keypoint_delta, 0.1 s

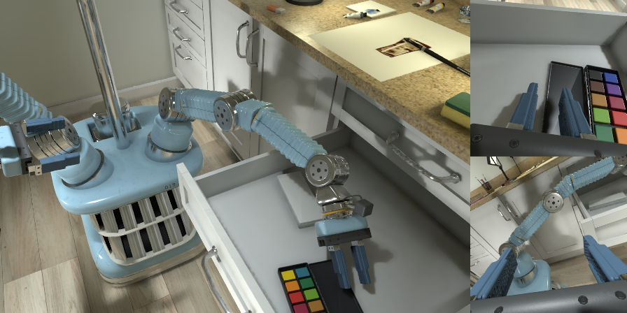R -360 492 618, 80 21 55, 50 25 -83, 94. L 231 671 399, 18 57 -80, -98 0 -22, 32. Camera 710, 0 66 75, 100 1 0

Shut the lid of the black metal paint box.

R500500500 L500504499
